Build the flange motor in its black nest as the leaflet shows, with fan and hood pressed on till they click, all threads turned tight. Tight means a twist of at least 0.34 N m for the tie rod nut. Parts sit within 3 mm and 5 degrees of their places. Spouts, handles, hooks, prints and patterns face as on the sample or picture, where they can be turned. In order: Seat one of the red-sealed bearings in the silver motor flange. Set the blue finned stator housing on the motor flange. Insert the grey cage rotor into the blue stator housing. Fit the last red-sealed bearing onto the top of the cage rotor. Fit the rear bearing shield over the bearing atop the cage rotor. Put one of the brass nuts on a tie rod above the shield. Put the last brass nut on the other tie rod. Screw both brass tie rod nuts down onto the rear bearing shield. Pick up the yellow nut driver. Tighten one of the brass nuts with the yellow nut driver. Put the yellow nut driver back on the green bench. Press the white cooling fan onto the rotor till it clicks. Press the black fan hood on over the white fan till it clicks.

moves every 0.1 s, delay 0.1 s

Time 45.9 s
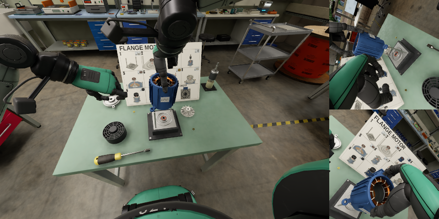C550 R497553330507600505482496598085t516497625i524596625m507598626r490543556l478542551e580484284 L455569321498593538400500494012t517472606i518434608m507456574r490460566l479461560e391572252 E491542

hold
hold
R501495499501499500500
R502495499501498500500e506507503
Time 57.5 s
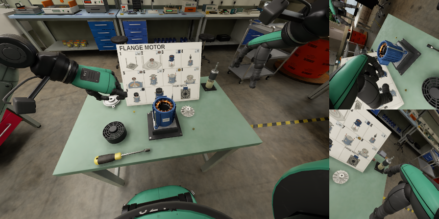C550 R564548332502600502501498600096t515488623i524606624m506607625r490540566l478539560e623530254 L455568321498593538400500494012t517472606i518434608m507456574r490460566l479461560e391572252 E491542

R498500501500503502500e499498502
R498499501500503502500e498514509
R498499500500503501500e497514511 Le500499500
R497496499499503501500e497511510 Le500497497
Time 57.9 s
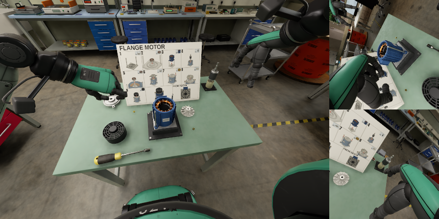C550 R563548332500600501505499600096t515488623i524606624m506607625r490540566l478539560e623529255 L455567320498593538400500494012t517472606i518434608m507456574r490460566l479461560e390572253 E491542

R497490500500503502500e498504508 Le502492493
R498497499500502501500e498505507 Le503495493
R499498500e498506505 Le503496493
R498499500500501500500e498506505 Le503496493
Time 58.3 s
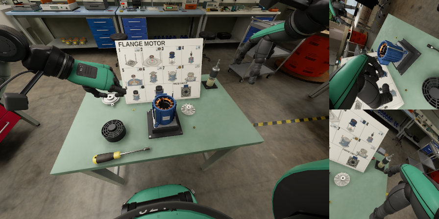C551 R562544332499600501509499600096t515488623i524606624m506607625r490540566l478539560e622528256 L455566320498592538400500494012t517472606i518434608m507456574r490460566l479461560e390570253 E491542

R499500501500502501500e498507505 Le503496494
Re499507504 Le503496494
Re499507504 Le503496494
Re499507504 Le503496494
